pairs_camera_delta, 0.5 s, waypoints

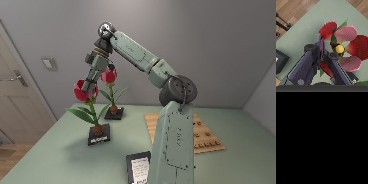R -225 -22 460, -43 90 10, -66 -39 65, 3. Base. Head 14 31. Camera 591, 0 -85 -52

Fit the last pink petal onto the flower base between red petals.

position x=-1 y=+7 z=+4 grip=-2 | base forward=+0 left=+0 turn_left=+0.0 | head pan=-0.1 tilt=+0.0
